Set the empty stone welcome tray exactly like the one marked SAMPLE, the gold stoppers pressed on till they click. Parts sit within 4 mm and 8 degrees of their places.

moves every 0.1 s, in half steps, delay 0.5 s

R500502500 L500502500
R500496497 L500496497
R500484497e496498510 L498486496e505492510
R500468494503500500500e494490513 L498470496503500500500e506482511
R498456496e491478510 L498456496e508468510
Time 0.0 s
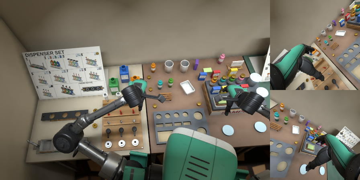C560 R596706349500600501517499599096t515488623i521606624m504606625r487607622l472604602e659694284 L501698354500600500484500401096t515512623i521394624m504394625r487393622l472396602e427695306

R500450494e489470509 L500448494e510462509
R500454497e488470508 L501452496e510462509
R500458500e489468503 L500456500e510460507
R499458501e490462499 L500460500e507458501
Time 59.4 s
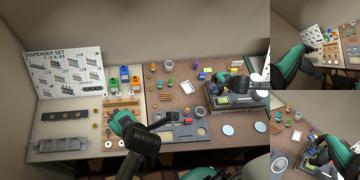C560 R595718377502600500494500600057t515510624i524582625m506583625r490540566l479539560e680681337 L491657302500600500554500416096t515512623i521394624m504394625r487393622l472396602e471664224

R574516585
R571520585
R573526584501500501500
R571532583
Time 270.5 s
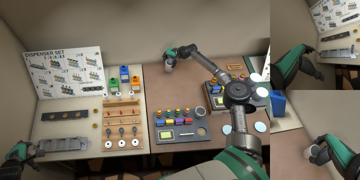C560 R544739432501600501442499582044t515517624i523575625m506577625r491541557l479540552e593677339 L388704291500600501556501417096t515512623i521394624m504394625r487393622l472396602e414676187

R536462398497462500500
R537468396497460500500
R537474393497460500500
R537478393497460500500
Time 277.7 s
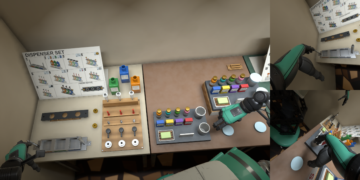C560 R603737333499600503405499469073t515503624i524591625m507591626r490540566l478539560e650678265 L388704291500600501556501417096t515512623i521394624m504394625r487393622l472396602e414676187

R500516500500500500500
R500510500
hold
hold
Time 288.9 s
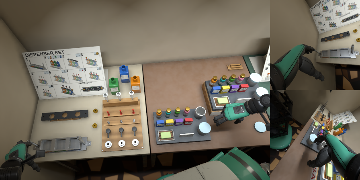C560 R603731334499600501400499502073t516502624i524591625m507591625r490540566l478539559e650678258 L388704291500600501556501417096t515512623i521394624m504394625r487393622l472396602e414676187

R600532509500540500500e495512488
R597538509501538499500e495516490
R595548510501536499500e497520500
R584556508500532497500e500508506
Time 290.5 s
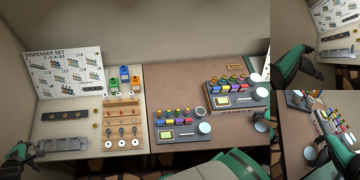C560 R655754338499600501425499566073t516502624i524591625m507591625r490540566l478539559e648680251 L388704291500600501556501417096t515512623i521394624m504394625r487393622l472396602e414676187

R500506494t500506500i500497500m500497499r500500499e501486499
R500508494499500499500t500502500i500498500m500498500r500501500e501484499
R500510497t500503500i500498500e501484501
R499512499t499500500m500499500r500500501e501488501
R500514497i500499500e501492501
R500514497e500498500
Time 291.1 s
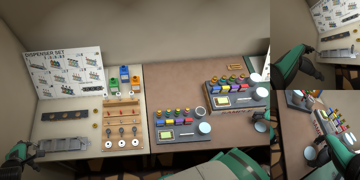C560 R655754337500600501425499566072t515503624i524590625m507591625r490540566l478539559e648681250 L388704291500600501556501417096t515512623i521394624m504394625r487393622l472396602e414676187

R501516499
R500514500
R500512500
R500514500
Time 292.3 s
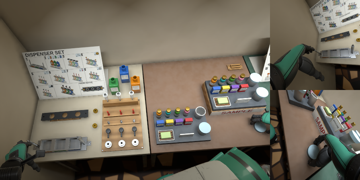C560 R655761336500600500425500566066t515506624i524588625m507588625r490540566l478539559e648680252 L388704291500600501556501417096t515512623i521394624m504394625r487393622l472396602e414676187

hold
Rm499500501
R501502499t500503500i500498500m500498501
Rt500506500i500495500m500495500
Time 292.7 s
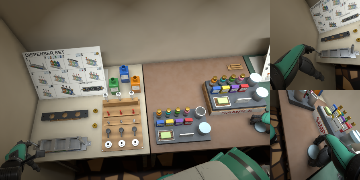C560 R655761336500600500425500566066t515506624i524588625m507588625r490540566l478539559e648680252 L388704291500600501556501417096t515512623i521394624m504394625r487393622l472396602e414676187

R501502499501500499500i500495500m500495500
Rt500505500i500495500m500495500
Rt500504500i500495500m500495500
Rt500502500i500499500m500499500
Rt500507500i499497500m500497499r500500498l501500499
R500494500t500512499i499496500m500495499r500500497l501500497
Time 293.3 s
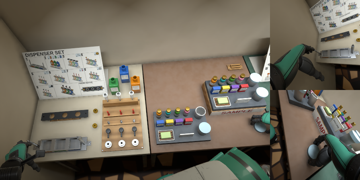C560 R655761336500600500425500566060t515510624i524584625m506585625r490540566l478539559e648680252 L388704291500600501556501417096t515512623i521394624m504394625r487393622l472396602e414676187

R499482501t500513499i499495500m500494499
R486464504t501513498i500493499m500493499r500500497
R471450506499500499500m500492499r500500497l500500498
R447440511497500497500l500500498
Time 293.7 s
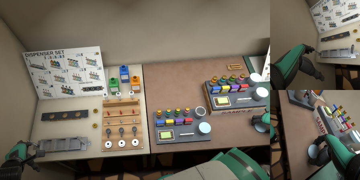C560 R655761336501600501425500566054t515512624i524581625m506582625r490540566l478539559e648680251 L388704291500600501556501417096t515512623i521394624m504394625r487393622l472396602e414676187

R426438517496500496500t501513499r500500497l500501498
R409442520496500496500
R402448522494500495500r500500497l500501498
R399454522494500495500
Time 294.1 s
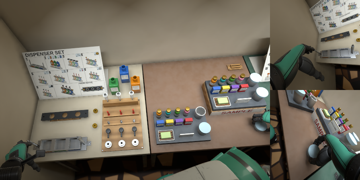C560 R654756337501600501425500566051t515514624i524580625m506582625r490540563l479540556e648678250 L388704291500600501556501417096t515512623i521394624m504394625r487393622l472396602e414676187

R398460524496500496500
R398464524496500496500i499495500m500494499r500501498l500501498
R395468524496500496500
R392472524494500495500
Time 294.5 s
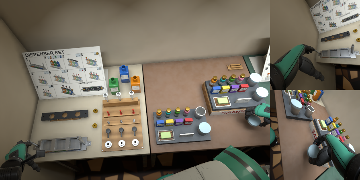C560 R639743340504600498425504566051t515514624i524579625m506581625r490540560l479540554e648669249 L388704291500600501556501417096t515512623i521394624m504394625r487393622l472396602e414676187

R391476526494500495500t500512499r499502499
R391482526494500495500
R392486524496502496500
R394496523497502495500
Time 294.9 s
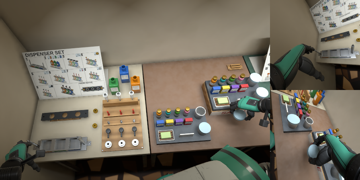C560 R618734345508600494426510566051t515514625i524580625m506581625r491540557l478541552e648660255 L388704291500600501556501417096t515512623i521394624m504394625r487393622l472396602e414676187

R398506524497500495500
R416522519497500497500
R438532515499500499500
R466534507
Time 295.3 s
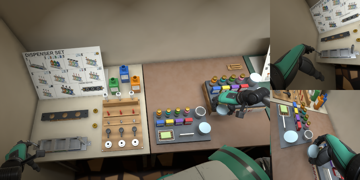C560 R597729350512599490426516565051t515514625i524580625m506581625r490542556l478542551e648653269 L388704291500600501556501417096t515512623i521394624m504394625r487393622l472396602e414676187

R486530504500500500500
R500522500
R501514499
hold
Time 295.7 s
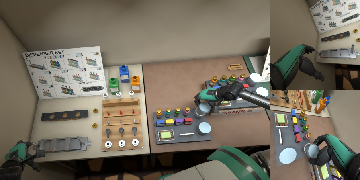C560 R578731355515598487427520565051t515514625i524580625m506581625r490542556l478542551e646655287 L388704291500600501556501417096t515512623i521394624m504394625r487393622l472396602e414676187

R500504500
hold
hold
hold
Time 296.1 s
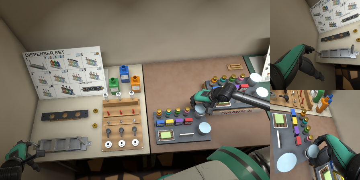C560 R575736355515598487427520565051t515514625i524580625m506581625r490542556l478542551e645658293 L388704291500600501556501417096t515512623i521394624m504394625r487393622l472396602e414676187

R500504500
R500508500499500499500
R499512499497502500500t501513498r500501500
R499514499
R499514499
R501510499
R503506497
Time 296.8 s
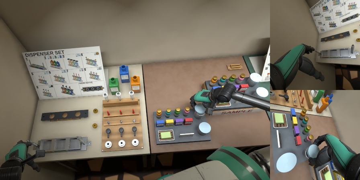C560 R575736355516598487427520565051t515514625i524580625m506581625r490542556l478542551e645658293 L388704291500600501556501417096t515512623i521394624m504394625r487393622l472396602e414676187

R504504496
R507504493
R508504494504500504500
R507504495509500511500
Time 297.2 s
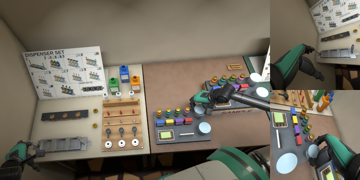C560 R575739355515598486427521565051t515514624i524580625m506581625r490543556l478542551e644658294 L388704291500600501556501417096t515512623i521394624m504394625r487393622l472396602e414676187

R504504496514500515500
R504506496514500518500
R504506496515500516500
R504508498512500514500
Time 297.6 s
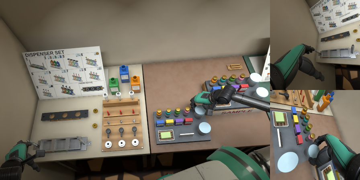C560 R576739354515598486427521565051t515514624i524580626m506581625r490543556l478542551e644658293 L388704291500600501556501417096t515512623i521394624m504394625r487393622l472396602e414676187

R500510500
R496512502502500504500
R496512502
R499510501
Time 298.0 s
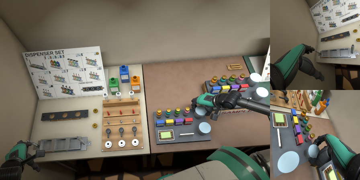C560 R576740354505600495426507567051t515514624i524580626m506581625r490543556l478542551e646655288 L388704291500600501556501417096t515512623i521394624m504394625r487393622l472396602e414676187

Re503506497
hold
hold
hold
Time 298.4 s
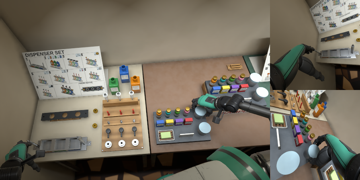C560 R576741354500600499426500567051t515514624i524580626m506581625r490543556l478542551e646654286 L388704291500600501556501417096t515512623i521394624m504394625r487393622l472396602e414676187

hold
Rt501510499i500495499m500495499
Rt500504500i500498500m500498500
Rt500499500i500501500m500501500
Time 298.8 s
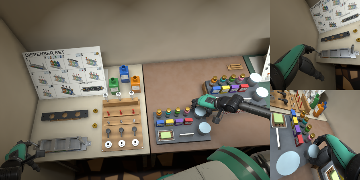C560 R576742354500600499426500567051t515514624i524580626m506581625r490543556l478542551e646655286 L388704291500600501556501417096t515512623i521394624m504394625r487393622l472396602e414676187

Rt500499500i500502500
Rt500499500i500502500m500502500
Rt500498500i500503500m500503500
Rt500495500i500505500m500505500r500500501l500500501
Rm500503500r500498503l500498504
Rr500497504l500499503
Rr500497505l501498505
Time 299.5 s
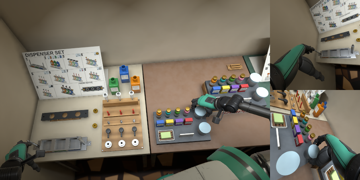C560 R576742354500600499426500567054t516512624i524581625m506582625r490543556l478542551e646655286 L388704291500600501556501417096t515512623i521394624m504394625r487393622l472396602e414676187

Rr500499506l500500503
Rl500500503
Rr500501503l500500502
R500494500r500500502
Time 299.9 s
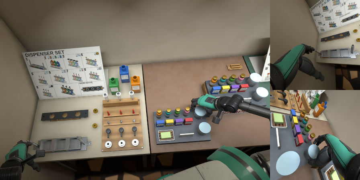C560 R576742354500600499426500567063t515508624i524586625m507587625r490542557l478541552e646655286 L388704291500600501556501417096t515512623i521394624m504394625r487393622l472396602e414676187

R499486499
R492470500503498505500r500500501l501500501
R482458500506494511500
R470452503508492518500
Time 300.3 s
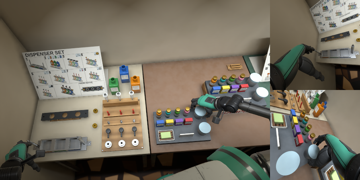C560 R576742354500600499426500567064t516507624i524586625m507587625r490540564l478540557e646655286 L388704291500600501556501417096t515512623i521394624m504394625r487393622l472396602e414676187

R459454504510490525500l500499501
R455462505511488529500
R456470504513488530500
R462480503511490526500
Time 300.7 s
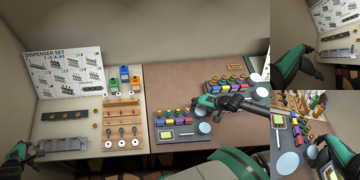C560 R575739354499600500425499566064t516507624i524586625m507587625r490540566l478540558e647655284 L388704291500600501556501417096t515512623i521394624m504394625r487393622l472396602e414676187

R468490503510492519500
R479500503505494512500
R489508501503496508500
R497510500
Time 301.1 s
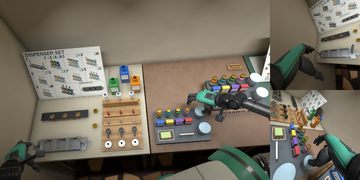C560 R568729355483598507422483561064t516507624i524586625m507587625r490540566l479539560e648657281 L388704291500600501556501417096t515512623i521394624m504394625r487393622l472396602e414676187

R500510500
hold
hold
hold
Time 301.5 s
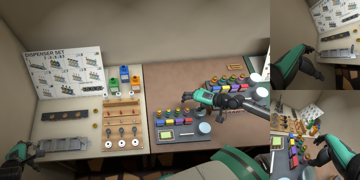C560 R560726356469594512422468554064t516507624i524586625m507587625r490540566l478539560e649664280 L388704291500600501556501417096t515512623i521394624m504394625r487393622l472396602e414676187

hold
hold
Rt503502500i500503500
Rt527517500i500512499m500509501r500500502
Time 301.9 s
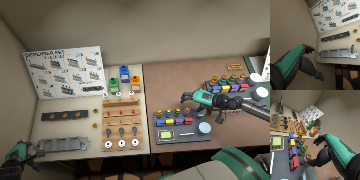C560 R560727356467594512422466553064t516507624i524586625m507587625r490540566l478539560e649665281 L388704291500600501556501417096t515512623i521394624m504394625r487393622l472396602e414676187

Rt550541488i501535489m499528500r499507531l500499511
Rt551563470i502543481m499550489r495546554l493519539
Rt523573456i502540476m498553478r493591537l483558540
Rt491561458m498537478r494593503l480580514
Rt482536476i501511490m499517486r495560478l486564488
Rt493511492i499500500m500501499r500513492l496525488
Rt498495505i494480517m499481513r500495503l500504497
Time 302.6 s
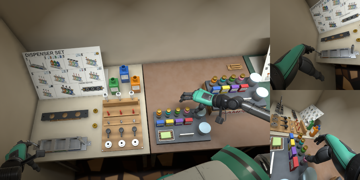C560 R560727356468594512422466553062t543522624i525601624m506597627r489539574l479538562e649665280 L388704291500600501556501417096t515512623i521394624m504394625r487393622l472396602e414676187

Rt494479513i490448529m499434520r502457518l501487509
Rt482466512i491421523m501403489r505417497l510446510
Rt470456502i497431509m502418461r506415462l517425483
Rt471462493i500460499m505458456r505447448l514440461
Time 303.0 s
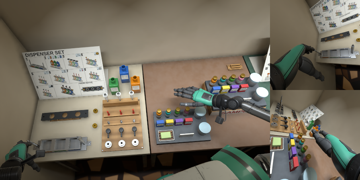C560 R560727356468594512422466553031t562600576i527641600m504651604r483636606l460613594e649665281 L388704291500600501556501417096t515512623i521394624m504394625r487393622l472396602e414676187

Rt480477494m503490475l511476460
Rt490489497i500495499m500498490
Rt496497497i500497499m500500495r500500496l501500494
R501512499t498497498i500497499m500500497
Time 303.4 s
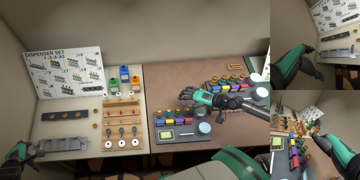C560 R560727356468594512422466553000t552584588i516593627m501585623r485593620l463598601e649665280 L388704291500600501556501417096t515512623i521394624m504394625r487393622l472396602e414676187

R505530497500502500500t498498499i500496499
R508546497r500500499
R507552498
R503546500
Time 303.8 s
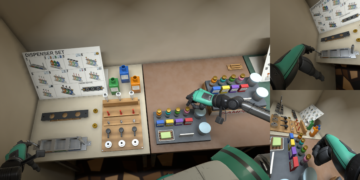C560 R560727356468594512422466553000t524547582i516554626m507543577r490540568l478539561e649665280 L388704291500600501556501417096t515512623i521394624m504394625r487393622l472396602e414676187

R500532500
R501522499
hold
R501518499
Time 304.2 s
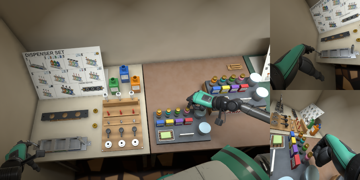C560 R561732355468594512423466554000t521544580i517549625m506543574r490540566l478539560e649666281 L388704291500600501556501417096t515512623i521394624m504394625r487393622l472396602e414676187

R501516501i500498499
hold
Ri500498499
R501516499i500500501
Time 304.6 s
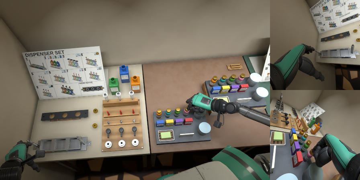C560 R561737356467594513423465554000t521544580i517549625m506543574r490540566l478539560e649669282 L388704290500600501556501417096t515512623i521394624m504394625r487393622l472396602e414676187

hold
Ri500499500
Ri501497499
R500514500
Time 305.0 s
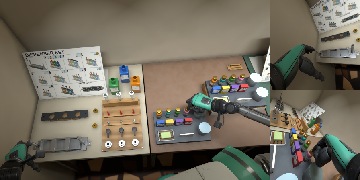C560 R561737356467593513423465554000t521544580i517549625m506543574r490540566l478539560e649669282 L388704291500600501556501417096t515512623i521394624m504394625r487393622l472396602e414676187

R501514499i500497499
hold
R501502501500500500500
R501496501499500499500
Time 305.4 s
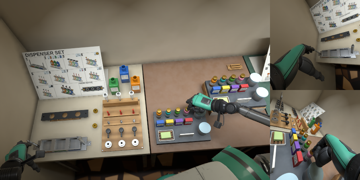C560 R561737355467594513423465554000t521544580i517549625m506543574r490540566l478539560e649669282 L388704291500600501556501417096t515512623i521394624m504394625r487393622l472396602e414676187

R499490499i500498499
R488486495497500500500i500501500
R476484497
R462490498499500499500
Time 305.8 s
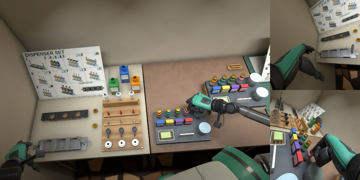C560 R561737355467594513423466554000t521544580i517548624m506543574r490540566l478539560e649669282 L388704291500600501556501417096t515512623i521394624m504394625r487393622l472396602e414676187

R450498498i500501501
R449504497
R459506498
R476506497499500501500
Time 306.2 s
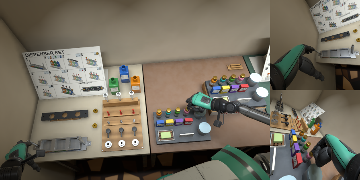C560 R560734355467594512423466555000t521544580i518546624m506543574r490540566l478539560e649667282 L388704291500600501556501417096t515512623i521394624m504394625r487393622l472396602e414676187

hold
hold
hold
hold
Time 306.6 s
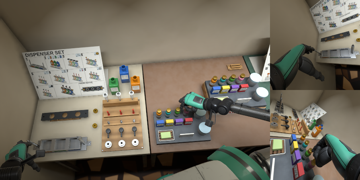C560 R550734355468594512423467554000t521544580i517548625m506543574r490540566l478539560e646660291 L388704291500600501556501417096t515512623i521394624m504394625r487393622l472396602e414676187

hold
hold
hold
R499510501503500500500
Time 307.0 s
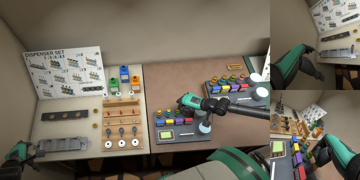C560 R549734355467594511423467555000t521544580i517548625m506543574r490540566l478539560e644659295 L388704291500600501556501417096t515512623i521394624m504394625r487393622l472396602e414676187

R499518501
R497522500503500500500
R499520501
R499516501
R501520499
hold
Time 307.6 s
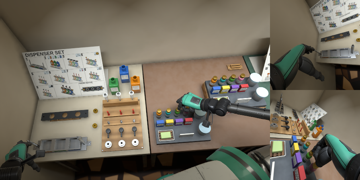C560 R548735355467594512423466554000t521544580i517548625m506543574r490540566l478539560e644659295 L388704291500600501556501417096t515512623i521394624m504394625r487393622l472396602e414676187

R500516500
Ri499501500
R501516501
Ri500501500
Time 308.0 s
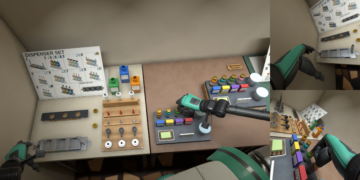C560 R548737355467593513423465553000t521544580i518547624m506543574r490540566l478539560e644661296 L388704291500600501556501417096t515512623i521394624m504394625r487393622l472396602e414676187

Ri499500500
Ri500501501
Ri499501501
Ri500501500
